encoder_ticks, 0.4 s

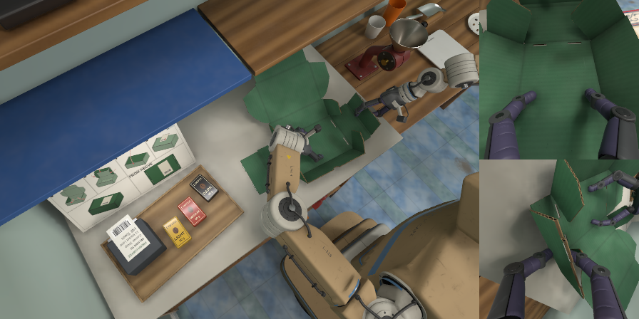R joints 120 48 -116 112 -40 8 102, 465 -177 918, 33 51 -79, 43 67 61, 18, tips 0 -18 146, 0 16 146. L joints 101 12 -108 64 -44 38 151, 486 8 867, -8 -62 -78, -99 13 0, 79, tips 0 50 146, 0 -45 146. Torso joints 396. Base. Camera 249 485 1874, 31 -22 -93, -57 -82 0
3411,2598,723,3326,1595,2141,3204,18,0,-18,146,0,16,146,3198,2179,817,2779,1553,2480,3767,79,0,50,146,0,-45,146,396,0,0,2048

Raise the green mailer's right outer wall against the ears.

3453,2561,765,3309,1555,2182,3257,15,0,-15,146,0,16,146,3187,2172,812,2774,1555,2471,3767,83,0,45,146,0,-55,147,395,0,0,2048
